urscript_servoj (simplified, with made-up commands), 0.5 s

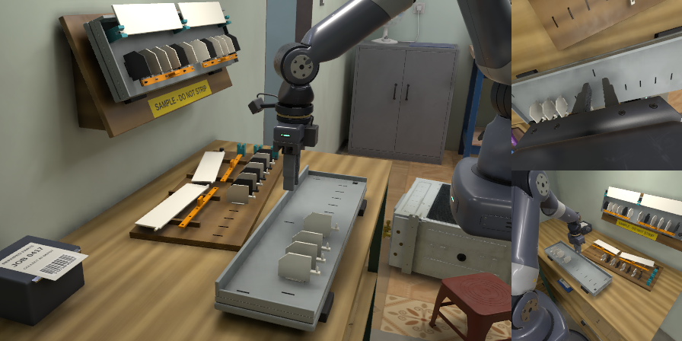R joints -30 44 82 0 55 29, 482 242 126, 0 0 -100, 1 -100 0, 23. Torso joints 530. Base. Camera 265 1096 467, 30 -89 -34, -94 -33 2
servoj([-0.5183, 0.7627, 1.4270, 0.0040, 0.9521, 0.5010])
rq_move(201)
set_torso([0.530])
set_base([0.000, 0.000, 0.0000])

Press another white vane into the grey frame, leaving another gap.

servoj([-0.2891, 0.9587, 1.0815, -0.0020, 1.1074, 0.1841])
